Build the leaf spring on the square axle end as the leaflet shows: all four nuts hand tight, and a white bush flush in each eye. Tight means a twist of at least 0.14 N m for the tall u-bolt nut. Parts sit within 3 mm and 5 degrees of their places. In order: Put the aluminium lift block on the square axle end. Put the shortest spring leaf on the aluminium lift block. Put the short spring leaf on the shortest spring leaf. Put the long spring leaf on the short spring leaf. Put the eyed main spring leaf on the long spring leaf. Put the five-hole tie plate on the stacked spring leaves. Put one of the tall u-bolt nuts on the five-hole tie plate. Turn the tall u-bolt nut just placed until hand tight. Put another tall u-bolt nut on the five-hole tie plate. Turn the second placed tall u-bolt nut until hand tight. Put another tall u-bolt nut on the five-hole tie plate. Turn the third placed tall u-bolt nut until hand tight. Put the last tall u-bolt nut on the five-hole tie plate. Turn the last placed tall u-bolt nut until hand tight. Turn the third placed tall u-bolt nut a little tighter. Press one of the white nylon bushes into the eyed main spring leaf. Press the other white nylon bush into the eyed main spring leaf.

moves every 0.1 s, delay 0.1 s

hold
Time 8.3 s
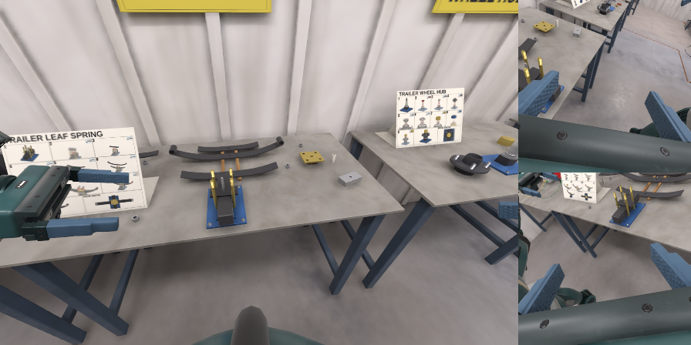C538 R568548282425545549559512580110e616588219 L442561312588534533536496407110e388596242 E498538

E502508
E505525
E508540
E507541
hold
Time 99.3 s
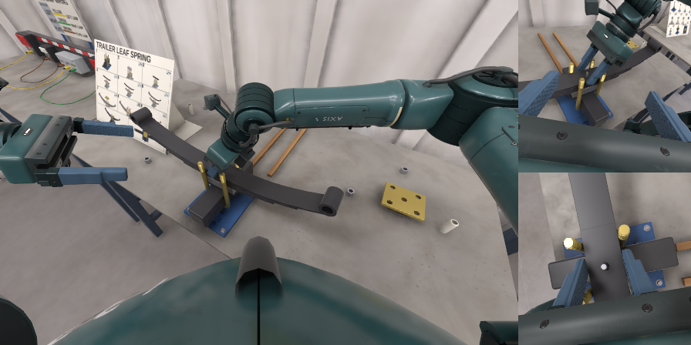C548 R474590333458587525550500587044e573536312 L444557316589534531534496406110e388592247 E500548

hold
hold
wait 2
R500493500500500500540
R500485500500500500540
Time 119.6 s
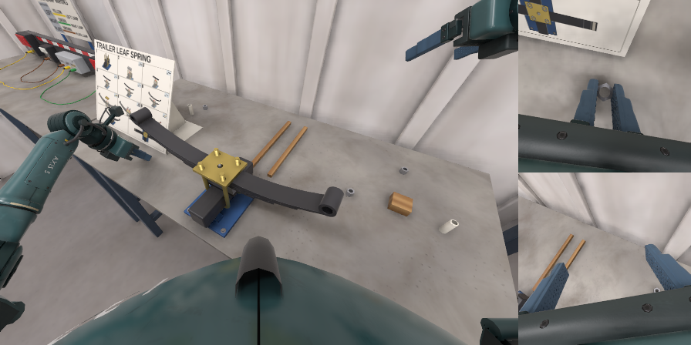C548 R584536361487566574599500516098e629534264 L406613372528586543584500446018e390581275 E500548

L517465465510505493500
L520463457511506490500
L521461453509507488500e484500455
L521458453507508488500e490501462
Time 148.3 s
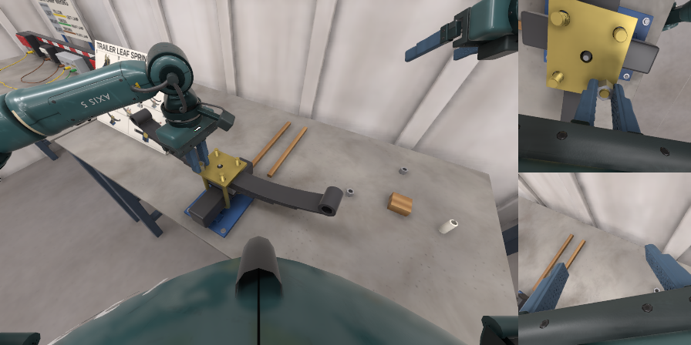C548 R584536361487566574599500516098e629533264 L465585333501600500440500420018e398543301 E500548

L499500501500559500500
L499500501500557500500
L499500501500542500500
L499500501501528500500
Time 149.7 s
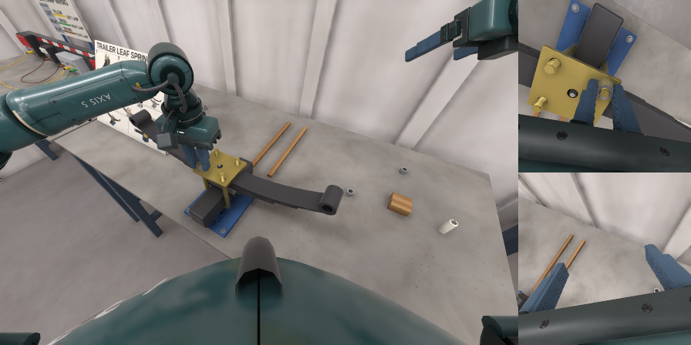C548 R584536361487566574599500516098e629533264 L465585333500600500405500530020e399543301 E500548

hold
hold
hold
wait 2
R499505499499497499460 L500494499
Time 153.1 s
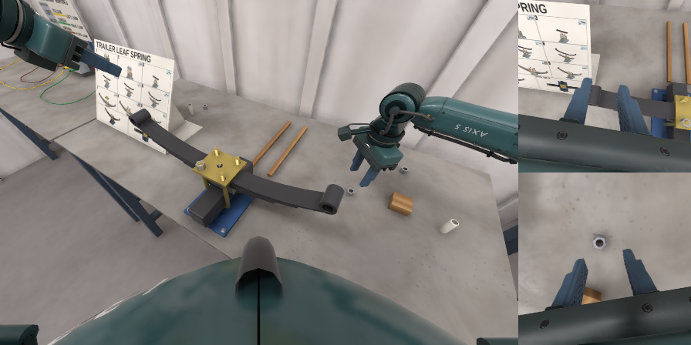C548 R566604339500600500482500598046e618545283 L423538360524568569586518453032e371535268 E500548

L483490507499478487500
L487493505499484491500
L493496503499491495500
L497498501500496498500
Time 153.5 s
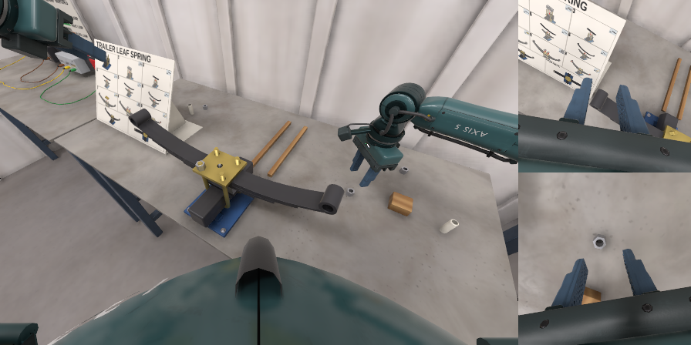C548 R566604339500600500482500598046e618545283 L416534363515566574598501480032e371535268 E500548

hold
hold
L500501500500500500500
R500501500
R499507498
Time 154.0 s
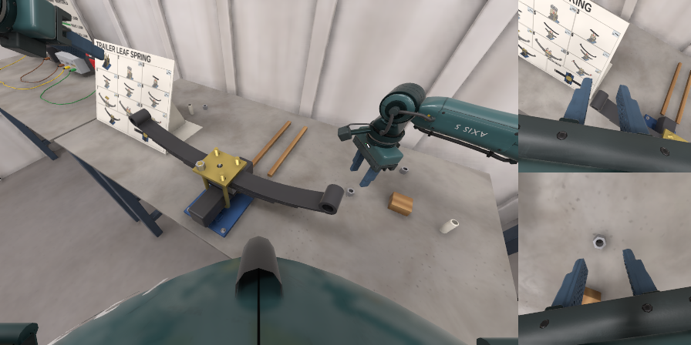C548 R566604339500600500482500598046e618545283 L416534363514565575598500482032e371535268 E500548

R499514496499499500500
R499521495
R498526496500499499500
R498526497
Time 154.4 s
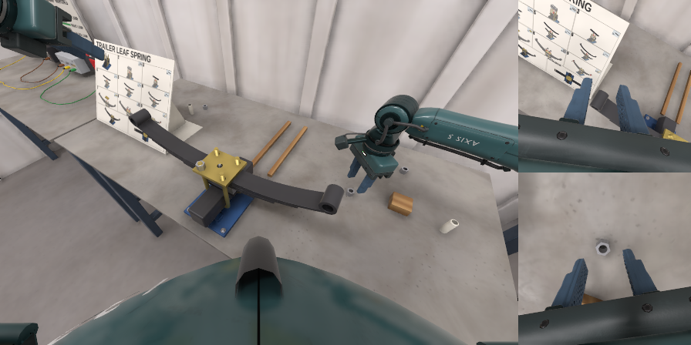C548 R566611337500600499481501598046e618547283 L416534363514565575598500482032e371535268 E500548

R500522499
R501515500
R500509500
R500504500
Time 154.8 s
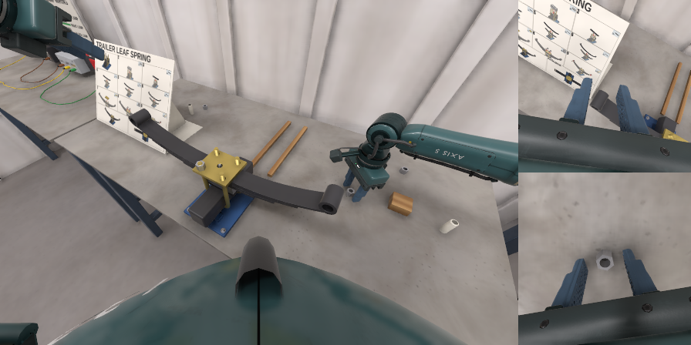C548 R565619337500600500480500598046e617550283 L416534363514565574598500482032e371535268 E500548

hold
hold
R500500500500500500460
R500500500500500500460
R500500500500500500460
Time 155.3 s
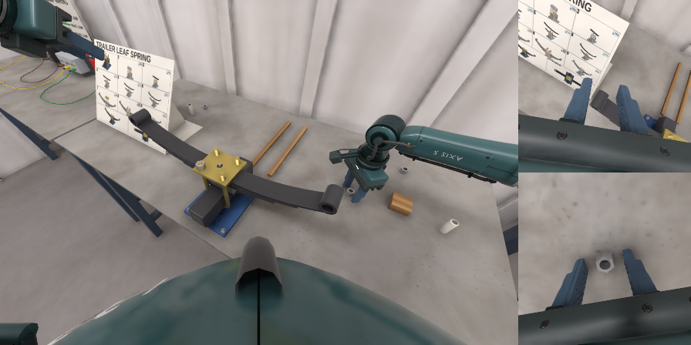C548 R565620337500600500480500598041e617551283 L416534363514565574598500482032e371535268 E500548

R500500500500500500464
hold
hold
R500499500
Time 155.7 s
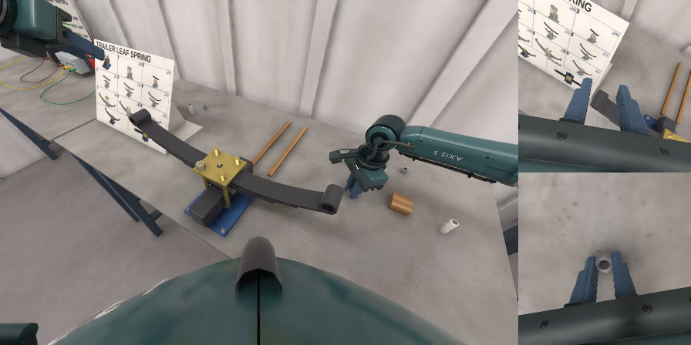C548 R565620337500600500480500598019e617551283 L416534363514565574598500482032e371535268 E500548

R500496500
R499491500
R497484499500498500500
R494478499500495500500e500488503
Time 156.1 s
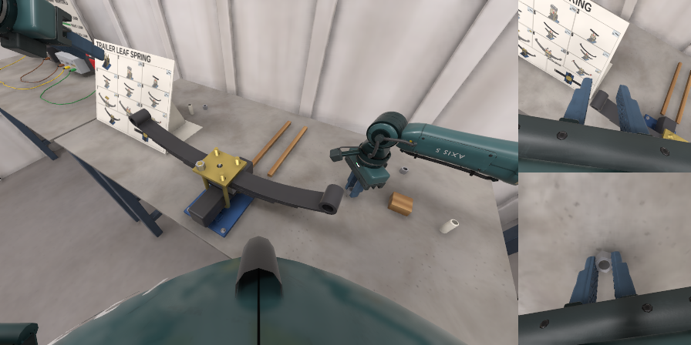C548 R565617337500600500480500598018e617550283 L416534363514565574598500482032e371535268 E500548

R486474500500489500500
R477473499499483501500
R468475498499476501500
R463477498499471501500
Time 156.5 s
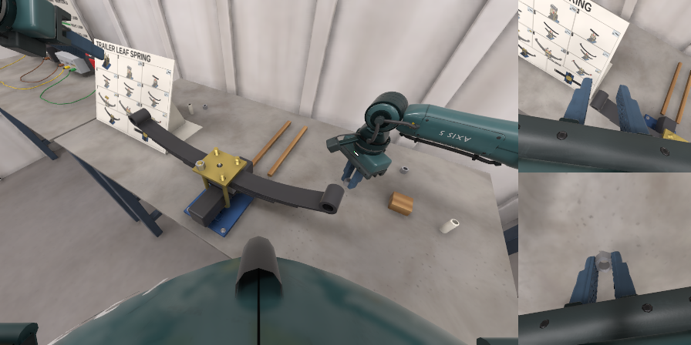C548 R558606336500600499461501592018e616545286 L416534363514565574598500482032e371535268 E500548

R459479498499469500500
R459479497500468500500
R459479497500468501500
R459478497500468501500
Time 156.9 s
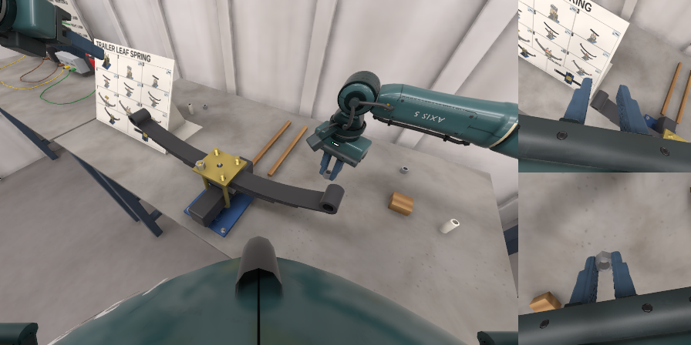C548 R541597335500600499423501564018e607543295 L416534363514565574598500482032e371535268 E500548

R458478496500468501500
R458478496500468501500
R459478495500468501500
R459478495500468501500
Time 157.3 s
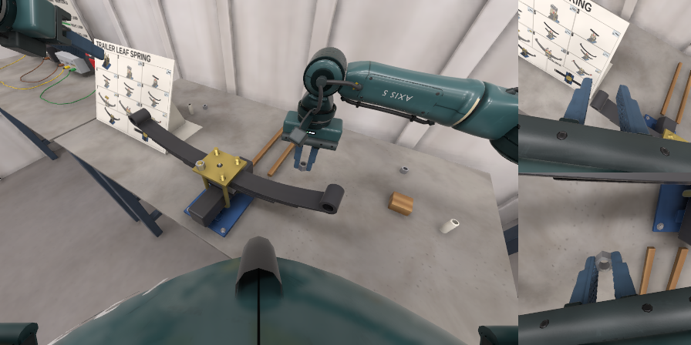C548 R523587333500600498402500521018e595539304 L416534363514565574598500482032e371535268 E500548

R459479494500468501500
R458480494501468501500
R457482493501468501500
R456485493501468501500
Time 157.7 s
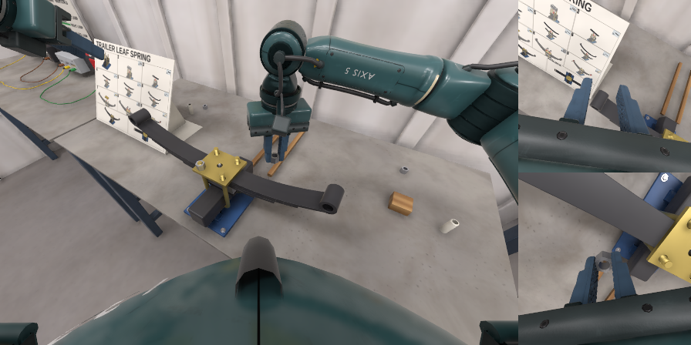C548 R505578331500600499404500473018e580535311 L416534363514565574598500482032e371535268 E500548

R455489494501468501500
R456492495501469501500
R459495495501472501500
R465498495501477501500
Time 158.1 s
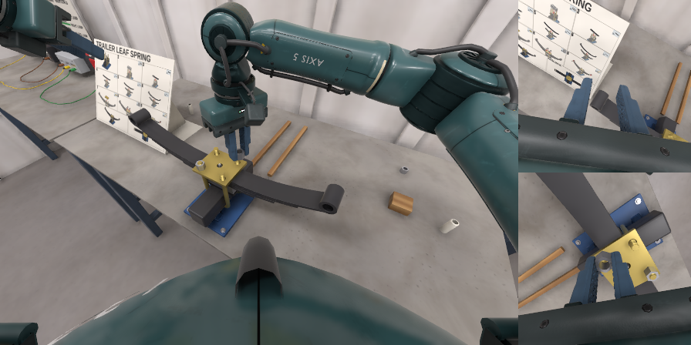C548 R486574328500600499426499432018e562531314 L416534363514565574598500482032e371535268 E500548

R476500497501484501500
R486501499501490500500
R494501500
R498500500500499500500
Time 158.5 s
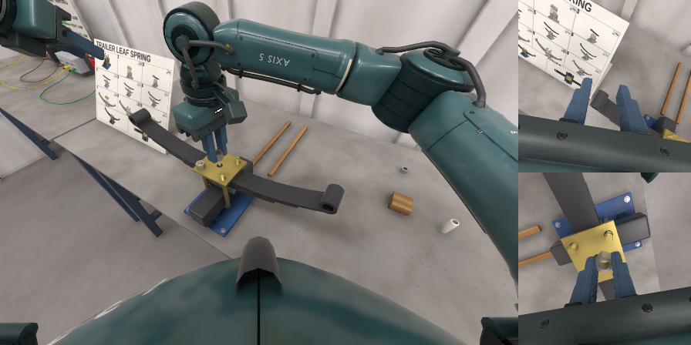C548 R477574327500600500443500418018e551531314 L416534363514565574598500482032e371535268 E500548

R500500500
hold
hold
R502503497
R503507494
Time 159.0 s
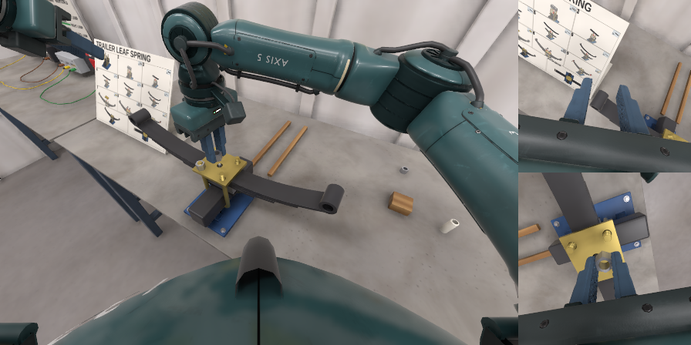C548 R476574327500600500443500418018e551531314 L416534363514565574598500482032e371535268 E500548

R504511492501500499500
R504512492
R502510494500500499500
R501507498
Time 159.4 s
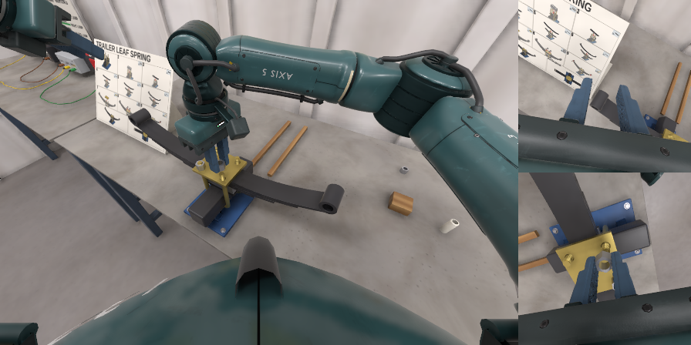C548 R478579323501600501443501418018e553533314 L416534363514565574598500482032e371535268 E500548

hold
R500501500
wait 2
R500502500
R500504500
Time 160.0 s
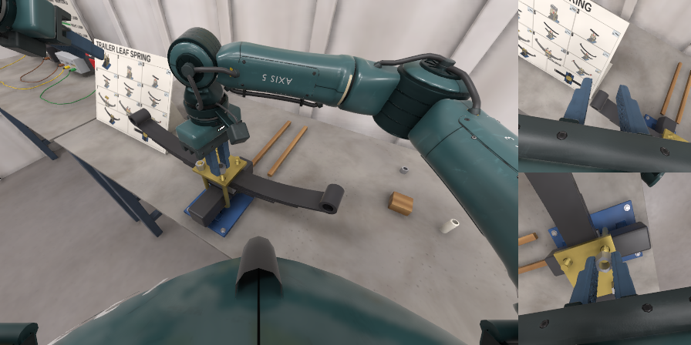C548 R478580323501600501443501418018e553534314 L416534363514565574598500482032e371535268 E500548

R500505500
R500506500
R500506499
R500507500
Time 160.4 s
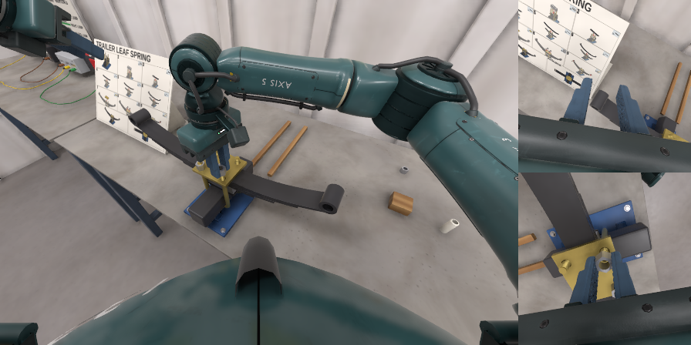C548 R478582323501600500443501418018e553535314 L416534363514565575598500482032e371535268 E500548

R500506500
R500505500
R500503501
hold
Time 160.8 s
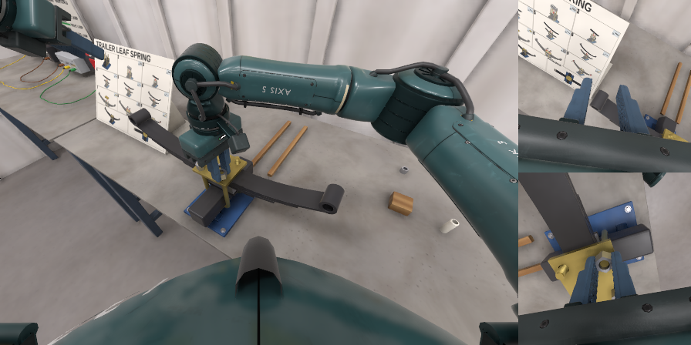C548 R478584323501600501443501418018e553536314 L416534363514565574598500482032e371535268 E500548

hold
R500501501500523500500
R500501501500546500500
R500501501500556500500
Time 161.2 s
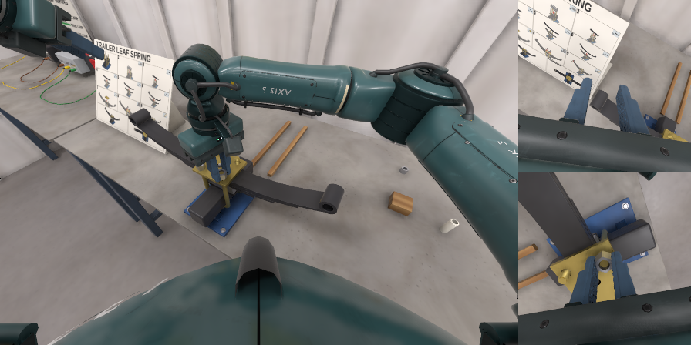C548 R478584323501600500426501433018e553536314 L416534363514565575598500482032e371535268 E500548

R500501501500557500500
R500501501500556500500
R500501500500556500500
R500501500500557500500
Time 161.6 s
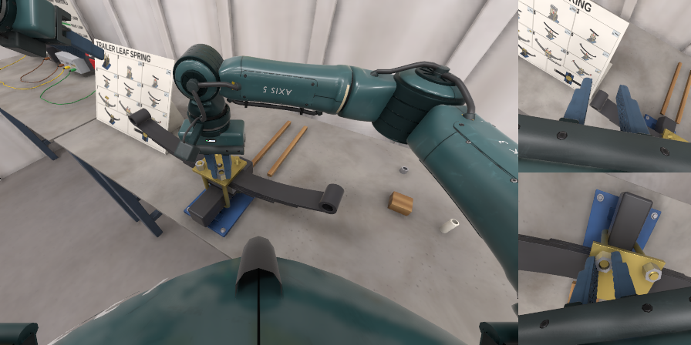C548 R478585323501600501400501510018e553536314 L416534363514565575598500482032e371535268 E500548

R500501500500557500500
R499501500500557500500
R499501500500557500500
R499501500500556500500
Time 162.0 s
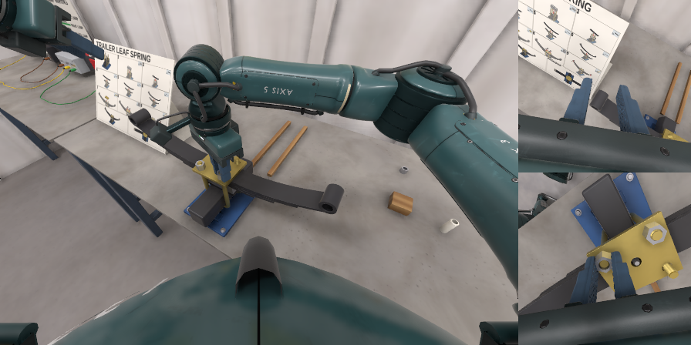C548 R479585323501600501441500581018e554536314 L416534363514565575598500482032e371535268 E500548

R499501500500557500500
R498501501500557500500
R498501501500557500500
R498501501500557500500
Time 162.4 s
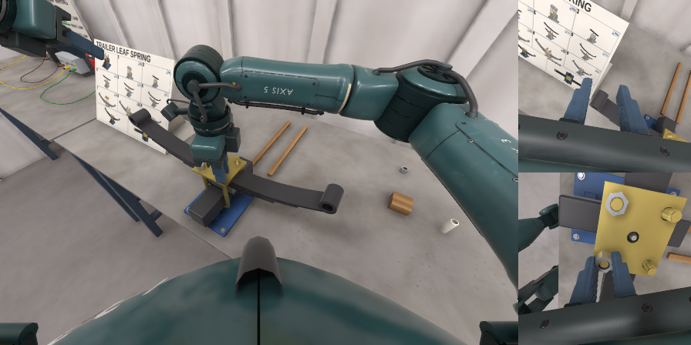C548 R479585323501600501521499598018e554535314 L416534363514565575598500482032e371535268 E500548

R498501501500557500500
R498501501500557500500
R498501502500556500500
R498501502500557500500
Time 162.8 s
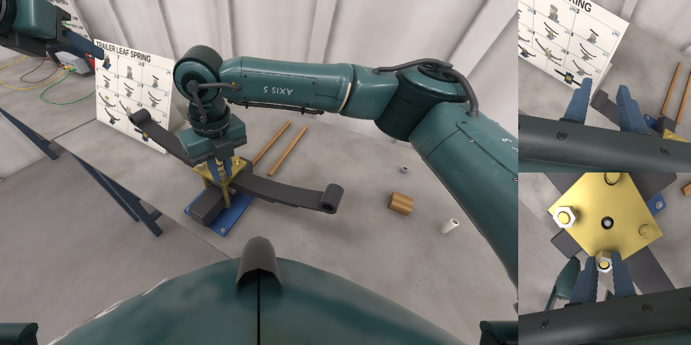C548 R479585322501600500586499550018e554535314 L416534363514565575598500482032e371535268 E500548

R498501502500557500500
R498501502500557500500
R499501502500557500500
R499501502500557500500
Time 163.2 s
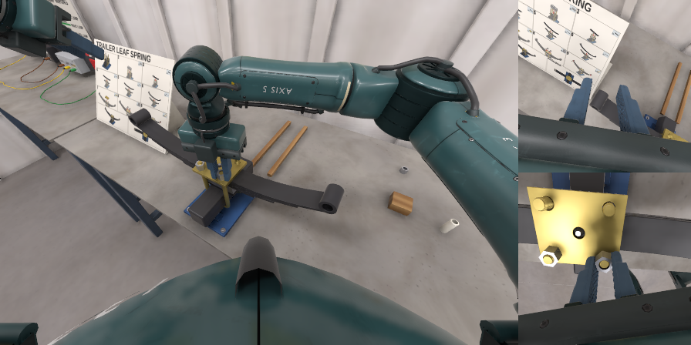C548 R478585322501600500595499469018e553534314 L416534363514565575598500482032e371535268 E500548

R499501502500553499500
R499501502500533500500
R500501502500513500511
hold
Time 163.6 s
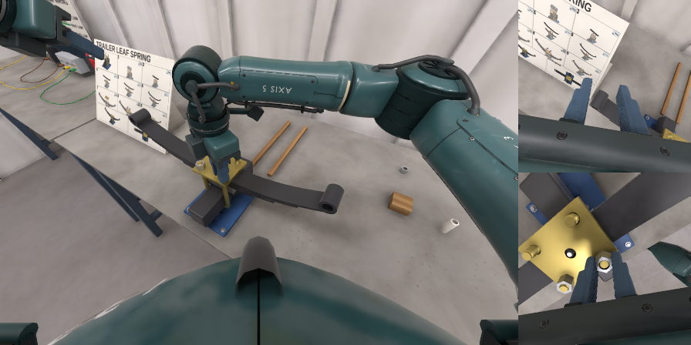C548 R478585322501600500561499421018e553534314 L416534363514565575598500482032e371535268 E500548

R500501501500496500500
R500500500500475500500
R500500499500454500500
R500500500500443500500
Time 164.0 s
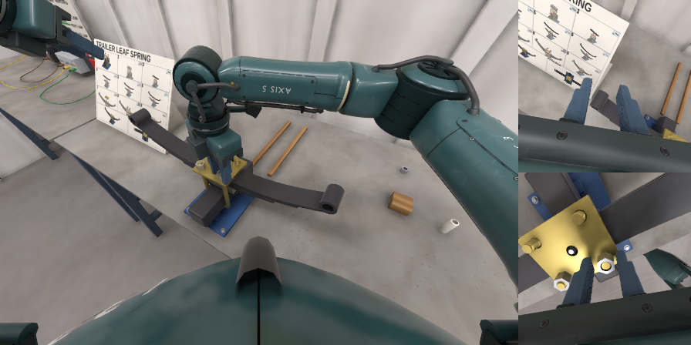C548 R478585323501600500577499437029e553534314 L416534363514565574598500482032e371535268 E500548

R500500500500441500500
R501500500500441500500
R501500500500441501500
R501500500500441501500
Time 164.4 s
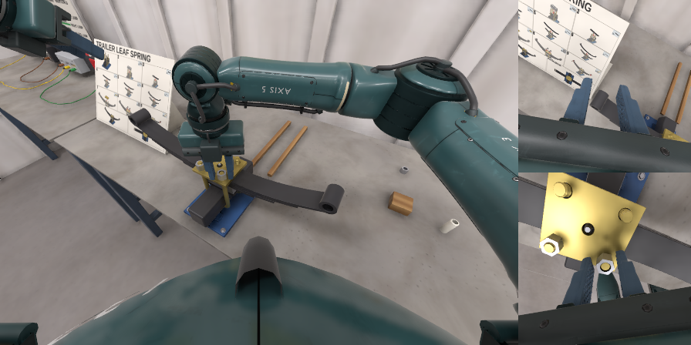C548 R478585323502600500598498518029e553534314 L416534363514565574598500482032e371535268 E500548

R500500500500441500500
R500500500500442500500
R500500500500442500500
R500500501500441500500
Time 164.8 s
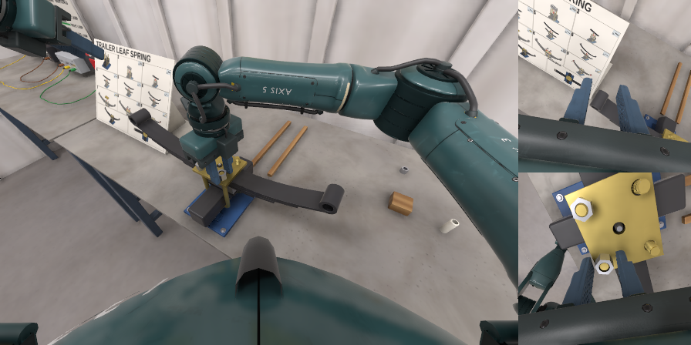C548 R479585323502600500549499587029e553535314 L416534363514565574598500482032e371535268 E500548

R500500501500441500500
R500500500500441501500
R500500500500441501500
R500500501500441500500
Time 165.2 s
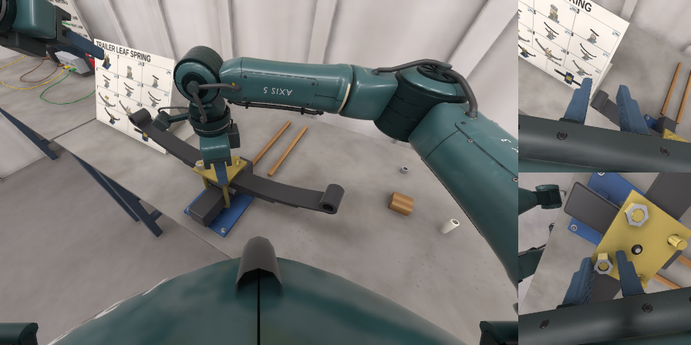C548 R479585323501600501464500593029e554535314 L416534363514565574598500482032e371535268 E500548

R499500501500442500500
R499500500500442500500
R500500500500442500500
R500500500500441500500
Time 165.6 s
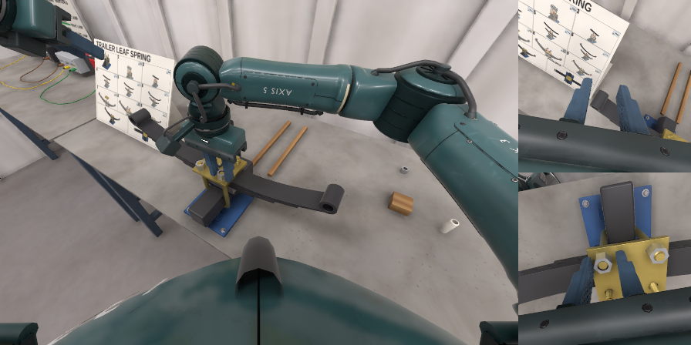C548 R478585323501600501406501534029e554535314 L416534363514565574598500482032e371535268 E500548

R499500500500441500500
R499500500500442500500
R500500500500442500500
R500500500500441500500
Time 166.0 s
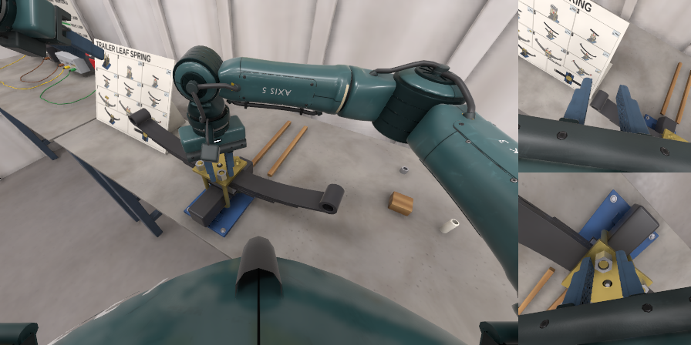C548 R478585323501600500414501449029e553536314 L416534363514565574598500482032e371535268 E500548

R500500500500445500500
R500500500500466500500
R500500500500488500471
hold
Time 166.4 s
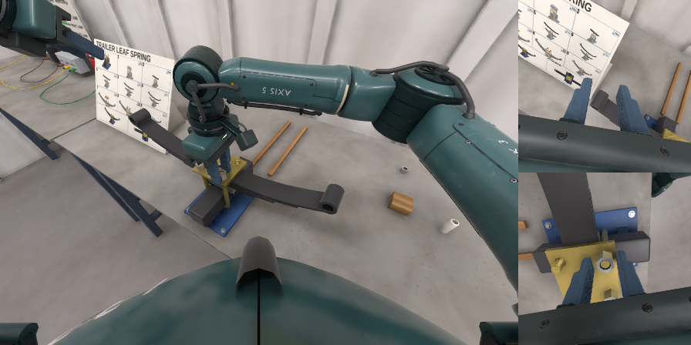C548 R478585323501600500461501408029e553536314 L416534363514565574598500482032e371535268 E500548

R500500500500504500500
R500500501500524499500
R501500501500546500500
R501500501501557500500
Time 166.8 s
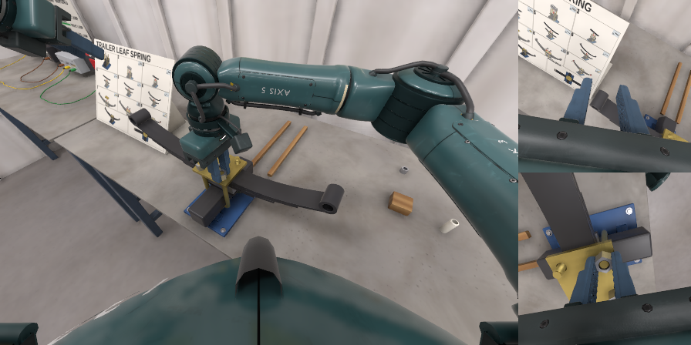C548 R478585323501600500440501420018e553536314 L416534363514565575598500482032e371535268 E500548

R501500501500559499500
R500500500500559500500
R500500500500559500500
R500500500500559500500
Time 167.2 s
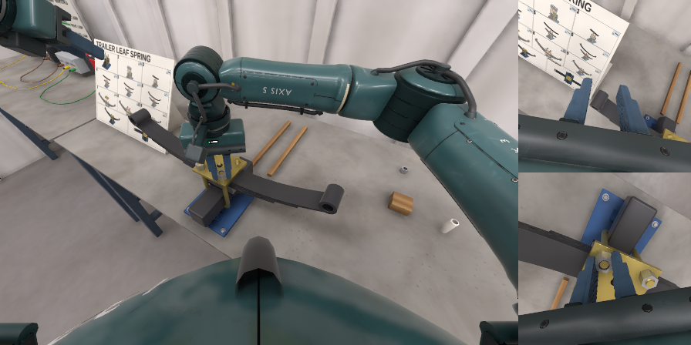C548 R478585323501600500400501494018e553535314 L416534363514565574598500482032e371535268 E500548

R500500500500558500500
R499500500500558500500
R499500500500559500500
R499500500500559500500
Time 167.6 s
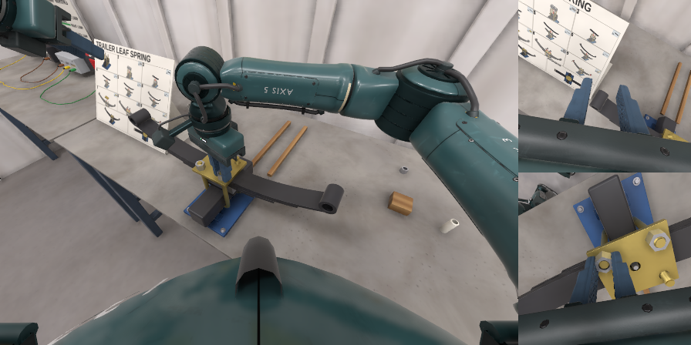C548 R479585323501600500431500573018e554535314 L416534363514565575598500482032e371535268 E500548

R499500500500559500500e499502500
R498500500500558500500 Le500499500
R498500501500558500500
R498500501500559500500e499500500
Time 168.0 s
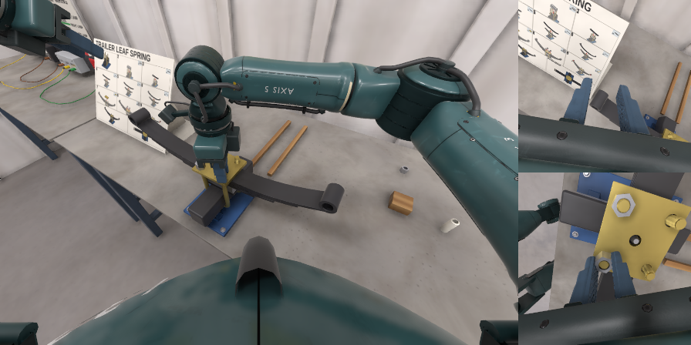C548 R479586323501600500511500599018e554535314 L416534363514565575598500482032e371535268 E500548

R498500501500559500500
R498500501500559500500
R498500502500558500500
R498500502500559500500
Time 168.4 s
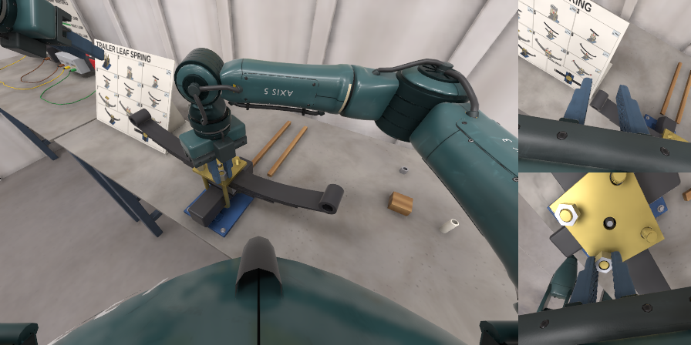C548 R479586322501600500583499555018e554535314 L416534363514565575598500482032e371535268 E500548

R498500502500559500500
R498500503500559500500
R499500503500559499500
R499500503500559499500e498502500
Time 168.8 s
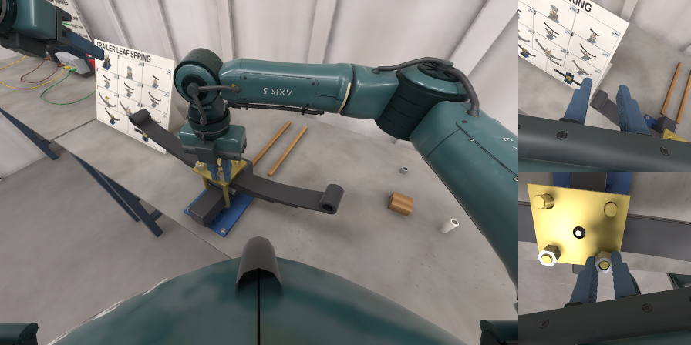C548 R478586322501600500596499472018e554534314 L416534363514565575598500482032e371535268 E500548

R499500503501555500500
R500500503501535500500
R500500502
hold
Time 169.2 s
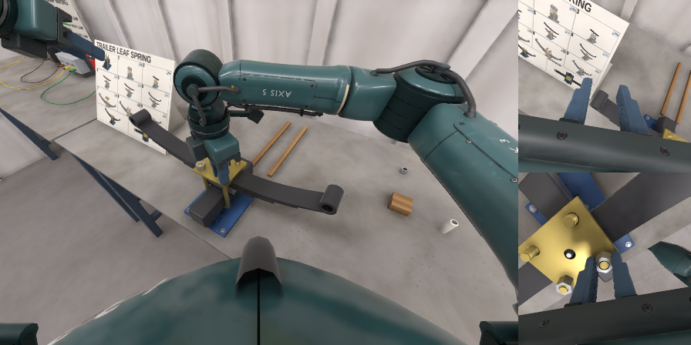C548 R478586322501600500561500420018e553535314 L416534363514565575598500482032e371535268 E500548

hold
R500500502500500500511
hold
hold
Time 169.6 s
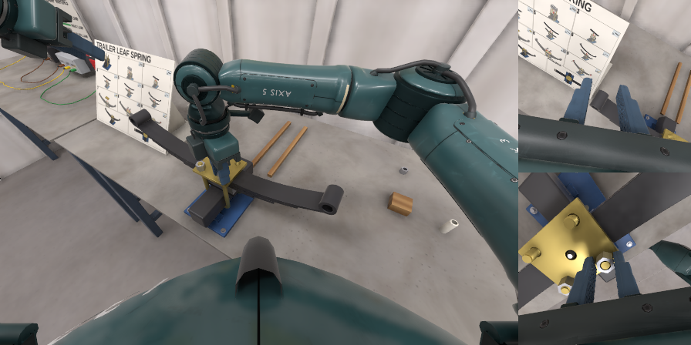C548 R478586323501600500560500420028e553535314 L416534363514565574598500482032e371535268 E500548

hold
R500500499501487499500
R500500500501464500500
R501500500500447500500
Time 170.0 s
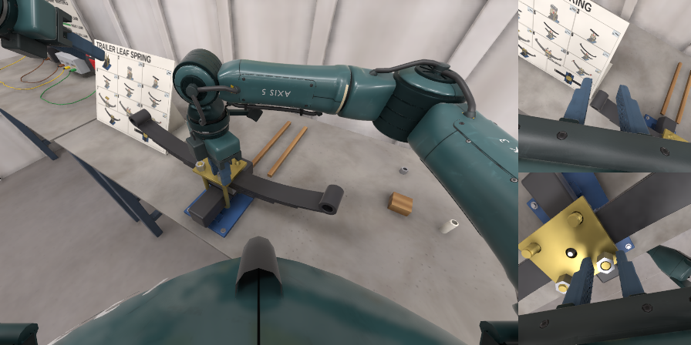C548 R478586323501600501571500430029e553535314 L416534363514565574598500482032e371535268 E500548

R501500500500442500500
R500500500500441500500
R500500500500442500500
R501500500500442500500
